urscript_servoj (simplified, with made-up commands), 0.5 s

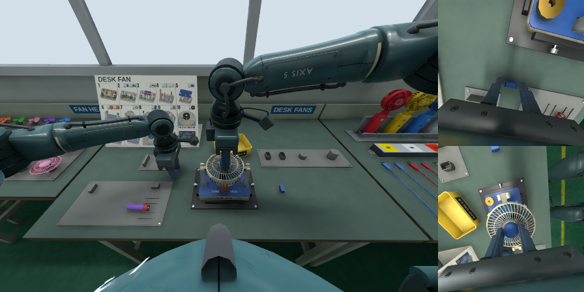R joints 116 18 -105 104 -67 78 -9, 386 -17 154, -1 -1 -100, -100 1 1, 31. L joints 84 41 -94 103 84 -83 -28, 453 161 19, 1 0 -100, -100 1 -1, 38. Torso joints 294. Base. Head 0 42. Camera 113 0 449, 74 0 -67, 0 -100 0
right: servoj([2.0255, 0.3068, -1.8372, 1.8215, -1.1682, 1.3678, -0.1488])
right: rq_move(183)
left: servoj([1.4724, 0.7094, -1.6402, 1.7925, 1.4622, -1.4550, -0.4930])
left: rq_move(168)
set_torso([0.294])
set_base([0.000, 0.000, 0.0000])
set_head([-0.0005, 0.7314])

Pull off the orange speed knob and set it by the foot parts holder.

right: servoj([2.1131, 0.4182, -1.7741, 1.8240, -1.0813, 1.4903, -0.2287])
right: rq_move(209)
left: servoj([1.6259, 0.6931, -1.5691, 1.8222, 1.6142, -1.5939, -0.4555])
set_head([-0.0009, 0.7298])
